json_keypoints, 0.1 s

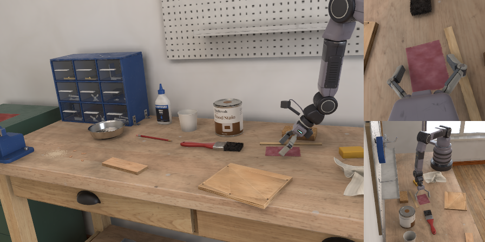R 490 156 12, 35 55 -76, 83 -55 -1, 92. Camera -445 760 477, 91 -28 -30, -32 -94 -9
{"arm": {"points": [447.7, 89.6, 103.1, 443.4, 186.5, 12.9, 536.8, 124.7, 11.6]}}

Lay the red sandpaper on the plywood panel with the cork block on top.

{"arm": {"points": [446.6, 89.2, 99.1, 442.7, 186.2, 9.0, 535.8, 124.0, 7.6]}}
